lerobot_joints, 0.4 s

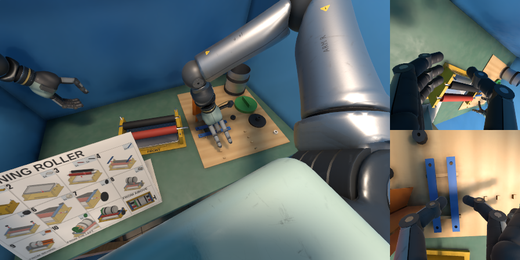R joints 119 34 -134 120 -76 6 -4, 436 -303 890, -5 -34 -94, -99 16 0, 25, tips 0 -23 144, 23 102 129, 0 20 146, -23 99 133. L joints 105 23 -118 45 -56 47 -125, 758 188 1011, 17 -51 -85, 27 -80 53, 38, tips 0 29 145, 23 -27 147, 0 -27 147, -23 -27 146. Torso joints 697. Base. Head -27 54. Camera 121 -33 1414, 53 -27 -81, -45 -89 0
{"right_j1.pos": 118.5, "right_j2.pos": 34.4, "right_j3.pos": -134.0, "right_j4.pos": 120.1, "right_j5.pos": -75.9, "right_j6.pos": 6.0, "right_j7.pos": -4.5, "right_grip.pos": 20, "right_thumb_x.pos": 0.0, "right_thumb_y.pos": -22.7, "right_thumb_z.pos": 144.4, "right_index_x.pos": 23.0, "right_index_y.pos": 102.2, "right_index_z.pos": 129.0, "right_middle_x.pos": 0.0, "right_middle_y.pos": 20.4, "right_middle_z.pos": 145.9, "right_ring_x.pos": -23.0, "right_ring_y.pos": 98.8, "right_ring_z.pos": 132.5, "left_j1.pos": 104.9, "left_j2.pos": 23.4, "left_j3.pos": -117.5, "left_j4.pos": 44.9, "left_j5.pos": -55.6, "left_j6.pos": 47.5, "left_j7.pos": -124.5, "left_grip.pos": 30, "left_thumb_x.pos": 0.0, "left_thumb_y.pos": 28.9, "left_thumb_z.pos": 144.7, "left_index_x.pos": 23.0, "left_index_y.pos": -27.2, "left_index_z.pos": 146.8, "left_middle_x.pos": 0.0, "left_middle_y.pos": -27.2, "left_middle_z.pos": 146.5, "left_ring_x.pos": -23.0, "left_ring_y.pos": -26.9, "left_ring_z.pos": 146.3, "t1.pos": 697.2, "forward.pos": 0.0, "left.pos": 0.0, "turn_left.pos": 0.0, "pan.pos": -26.7, "tilt.pos": 53.7}

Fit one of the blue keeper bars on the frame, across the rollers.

{"right_j1.pos": 115.1, "right_j2.pos": 33.5, "right_j3.pos": -134.6, "right_j4.pos": 118.3, "right_j5.pos": -74.4, "right_j6.pos": 3.4, "right_j7.pos": -4.4, "right_grip.pos": 23, "right_thumb_x.pos": 0.0, "right_thumb_y.pos": -23.7, "right_thumb_z.pos": 144.8, "right_index_x.pos": 23.0, "right_index_y.pos": 103.2, "right_index_z.pos": 129.0, "right_middle_x.pos": 0.0, "right_middle_y.pos": 22.8, "right_middle_z.pos": 146.0, "right_ring_x.pos": -23.0, "right_ring_y.pos": 103.6, "right_ring_z.pos": 127.9, "left_j1.pos": 104.9, "left_j2.pos": 23.3, "left_j3.pos": -117.6, "left_j4.pos": 44.8, "left_j5.pos": -55.5, "left_j6.pos": 47.6, "left_j7.pos": -124.6, "left_grip.pos": 31, "left_thumb_x.pos": 0.0, "left_thumb_y.pos": 29.4, "left_thumb_z.pos": 144.3, "left_index_x.pos": 23.0, "left_index_y.pos": -27.1, "left_index_z.pos": 146.8, "left_middle_x.pos": 0.0, "left_middle_y.pos": -27.3, "left_middle_z.pos": 146.4, "left_ring_x.pos": -23.0, "left_ring_y.pos": -26.9, "left_ring_z.pos": 146.1, "t1.pos": 697.1, "forward.pos": 0.0, "left.pos": -0.1, "turn_left.pos": 0.0, "pan.pos": -26.7, "tilt.pos": 53.7}
